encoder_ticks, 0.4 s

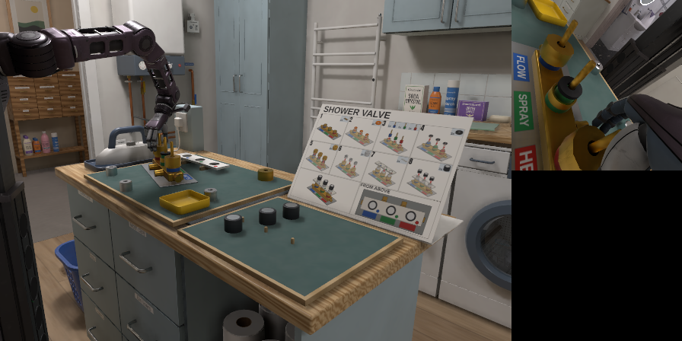R joints -63 125 0 70 -26 78 8, 321 -466 91, 0 0 -100, -79 61 0, 59, tips 12 4 104, 20 75 105, 6 75 105, -8 34 56, -18 33 50. Torso joints 713. Base. Camera -1058 -428 372, 93 -26 -27, -27 -96 0
1328,3469,2043,2841,1750,2935,2135,59,12,4,104,20,75,105,6,75,105,-8,34,56,-18,33,50,713,0,0,2048

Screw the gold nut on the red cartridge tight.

1388,3566,1997,3048,1442,2797,1906,59,13,4,104,20,76,105,6,75,105,-8,34,56,-17,33,50,713,0,0,2048
